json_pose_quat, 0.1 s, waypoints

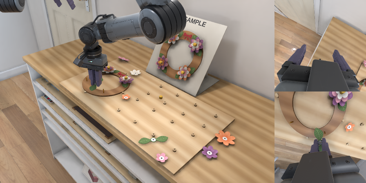R 112 -123 75, 0 0 -100, 21 -98 0, 15. L 508 380 222, 45 0 -89, 0 -100 0, 94. Base. Camera -539 -684 612, 72 40 -57, 49 -87 0
{"right": {"position": [0.112, -0.123, 0.075], "rotation": [0.002, -0.995, -0.103, -0.001], "gripper": 0.015}, "left": {"position": [0.508, 0.380, 0.222], "rotation": [0.000, -0.973, 0.000, -0.232], "gripper": 0.094}, "base": [0.000, 0.000, 0.000]}

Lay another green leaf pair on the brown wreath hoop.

{"right": {"position": [0.147, -0.059, 0.075], "rotation": [0.002, -0.992, -0.124, -0.001], "gripper": 0.012}, "left": {"position": [0.507, 0.380, 0.221]}, "base": [0.001, 0.000, 0.000]}
